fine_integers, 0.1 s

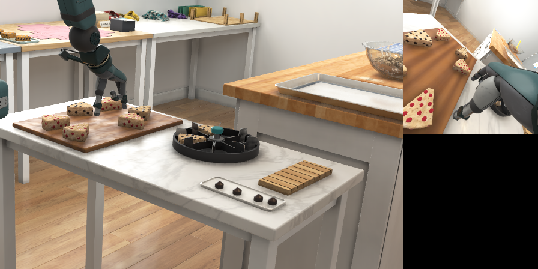R 535 -133 102, 3 1 -100, 95 -32 3, 60, tips 15 -4 125, 15 98 125, 6 43 74. Base. Camera -882 -834 534, 91 28 -30, 32 -94 8
53541,-13264,10164,25480,18215,474,5963,1472,-400,12461,1487,9797,12533,637,4329,7402,0,0,0

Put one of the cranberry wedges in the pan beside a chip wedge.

51276,-8038,9947,23500,20315,-369,5968,1478,-398,12463,1498,9829,12525,638,4329,7413,-9,0,0
